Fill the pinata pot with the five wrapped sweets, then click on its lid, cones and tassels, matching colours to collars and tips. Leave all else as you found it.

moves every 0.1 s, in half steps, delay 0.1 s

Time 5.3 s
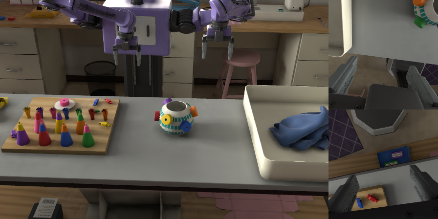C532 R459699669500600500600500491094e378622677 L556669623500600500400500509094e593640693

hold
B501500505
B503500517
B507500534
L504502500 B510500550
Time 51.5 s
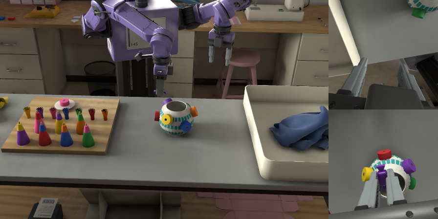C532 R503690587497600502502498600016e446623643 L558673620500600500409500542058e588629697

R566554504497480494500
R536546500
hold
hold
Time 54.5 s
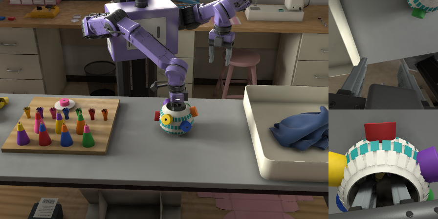C532 R513716587500600500491500600028e453635640 L558673619500600500409500542058e588629697

R481374506502510502500
R448386514503520504500e453426518
R412408523503530506500e431412524
R381436532505536507500
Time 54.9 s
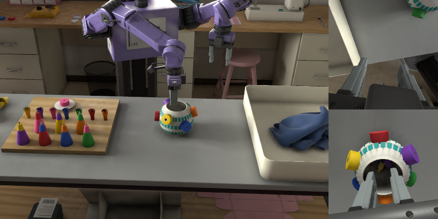C532 R507698589499600501501499600028e446623643 L558673620500600500409500542058e588629697

R365456536505538509500
R358474539507538509500
R356484541507540509500
R356494541507540509500
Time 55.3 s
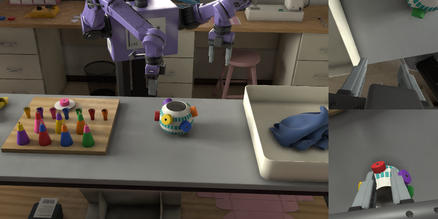C532 R484692595495600504523498597028e431610649 L558673620500600500409500542058e588629697

R354498540507540509532
R354504540507540509500
R354506540507540509500
R354510538507540509500
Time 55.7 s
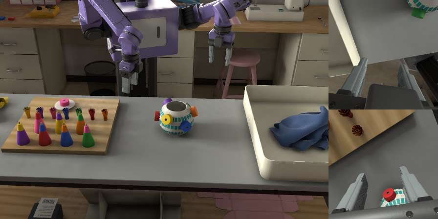C532 R460691601492599508544496590060e418602657 L558673620500600500409500542058e588629697

R354512538507540509500
R354514538507538511500
R354516538507538511500
R356520539507540509500
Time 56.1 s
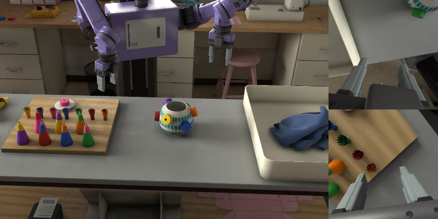C532 R437693607490599513563496577060e407598664 L558673620500600500409500542058e588629697

R356522539505540509500
R356524539505540509500e477488535
R356526539507538511500e510486530
R362530539507538511500e520490519
